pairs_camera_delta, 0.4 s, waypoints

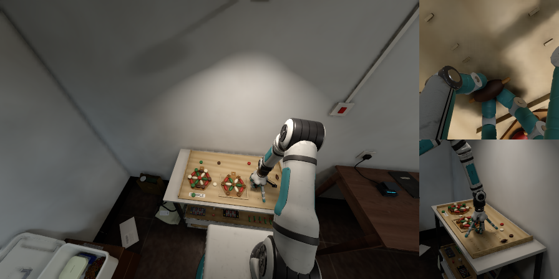R 324 321 981, 0 71 71, -99 -8 8, 19, tips 0 -18 146, 110 -36 132, 10 14 146, -10 14 146, -109 -35 133. Base. Camera 954, 0 -70 -71

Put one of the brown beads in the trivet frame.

position x=+0 y=-13 z=-13 rotation rx=-0.1 ry=+0.4 rz=+0.4 grip=-16 thumb thumb_x=+0 thumb_y=+9 thumb_z=-4 index index_x=-9 index_y=+3 index_z=+7 middle middle_x=-4 middle_y=-6 middle_z=-4 ring ring_x=+5 ring_y=-6 ring_z=-4 little little_x=+8 little_y=+3 little_z=+7 | base forward=+0 left=+0 turn_left=+0.0
